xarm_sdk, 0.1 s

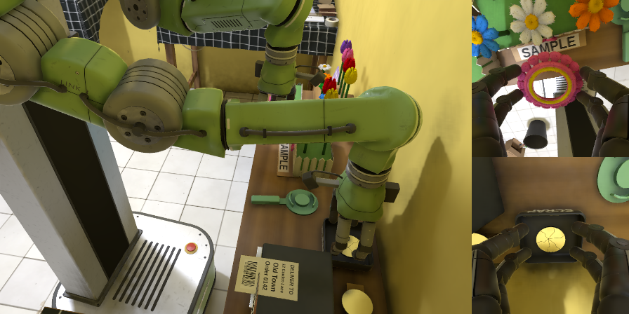R 570 -92 800, 1 0 -100, -10 100 0, 53, tips 18 -34 147, 18 34 147, -18 34 147, -18 -35 146. L 395 129 858, 0 0 -100, -12 -99 0, 71, tips 18 43 146, 18 -44 146, -18 -45 147, -18 45 147. Base. Camera 479 -494 1313, -20 71 -67, 96 27 0
right.set_servo_cartesian([570.2, -92.4, 800.1, 179.9, 0.6, -174.5])
right.set_gripper_position(354)
right.move_thumb(18.0, -34.1, 146.6)
right.move_index(18.4, 34.4, 146.7)
right.move_middle(-18.4, 34.0, 146.5)
right.move_ring(-18.4, -34.6, 146.4)
left.set_servo_cartesian([394.8, 128.9, 858.1, -179.9, 0.2, -6.7])
left.set_gripper_position(476)
left.move_thumb(18.4, 43.1, 146.5)
left.move_index(18.4, -43.5, 146.5)
left.move_middle(-18.4, -45.0, 146.7)
left.move_ring(-18.4, 44.7, 146.7)
base.move(0.0, 0.0, 0.0)

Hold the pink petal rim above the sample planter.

right.set_servo_cartesian([573.2, -93.1, 811.0, 180.0, 0.0, -174.1])
right.set_gripper_position(358)
right.move_thumb(18.0, -34.3, 146.6)
right.move_index(18.4, 34.9, 146.8)
right.move_middle(-18.4, 34.4, 146.6)
right.move_ring(-18.4, -34.3, 146.5)
left.set_servo_cartesian([394.7, 128.9, 858.2, -179.9, 0.1, -6.7])
left.set_gripper_position(376)
left.move_thumb(17.4, 12.8, 139.5)
left.move_index(21.4, 1.4, 133.5)
left.move_middle(-15.4, 2.1, 132.7)
left.move_ring(-15.4, -2.3, 132.8)
